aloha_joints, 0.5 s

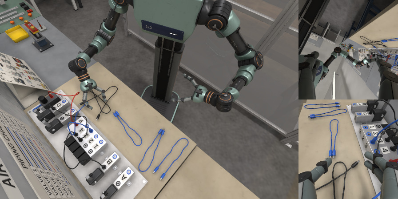R joints 1 28 104 62 -73 32, 513 -232 945, 40 57 -71, 87 -49 10, 74, tips 0 -46 145, 12 45 146, -12 45 146. L joints -14 51 116 -62 86 27, 302 188 1062, -23 -91 -35, 93 -10 -36, 126, tips 0 75 145, 12 -74 147, -12 -74 147. Torso joints 803. Base. Camera 833 212 1780, -48 -18 -86, -39 92 2
[-0.249, 0.886, 2.022, -1.078, 1.497, 0.472, 1.00, 0.000, 0.075, 0.145, 0.012, -0.074, 0.147, -0.012, -0.074, 0.147, 0.014, 0.484, 1.807, 1.078, -1.271, 0.563, 0.59, 0.000, -0.046, 0.145, 0.012, 0.045, 0.146, -0.012, 0.045, 0.146, 0.803, 0.000, 0.000, 0.000]

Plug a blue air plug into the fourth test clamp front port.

[-0.249, 0.886, 2.022, -1.079, 1.496, 0.472, 1.00, 0.000, 0.075, 0.145, 0.012, -0.074, 0.147, -0.012, -0.074, 0.147, 0.118, 0.356, 1.822, 0.553, -1.613, 1.113, 0.58, 0.000, -0.046, 0.145, 0.012, 0.045, 0.146, -0.012, 0.045, 0.146, 0.803, 0.000, 0.000, 0.000]
